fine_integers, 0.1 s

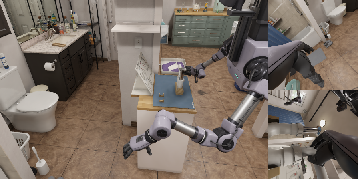R 309 -491 176, 100 -1 -4, 3 72 70, 24, tips 15 26 124, 22 65 125, 5 65 125, -12 43 56, -28 40 51. L 593 425 179, 0 0 -100, -100 0 0, 96, tips 15 12 123, 26 -105 124, 5 -106 125, -16 -106 122, -40 -102 103. Base. Camera 522 996 919, 12 -83 -54, -99 -14 -2
30857,-49068,17595,6246,15169,5861,2430,1492,2592,12406,2208,6516,12547,500,6528,12508,-1180,4318,5585,-2770,3996,5117,59258,42478,17854,-22214,22212,2,9600,1504,1201,12308,2592,-10546,12443,500,-10622,12529,-1612,-10639,12166,-3973,-10206,10316,0,0,0

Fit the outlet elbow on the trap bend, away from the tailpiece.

30811,-49223,17491,6329,15187,5909,945,1844,5686,11213,2107,4855,11996,500,5152,11926,-1172,4326,5587,-2749,4003,5111,59257,42485,17860,-22220,22216,1,9600,1500,1195,12310,2592,-10540,12445,500,-10616,12531,-1612,-10641,12165,-3973,-10203,10318,1,1,-1
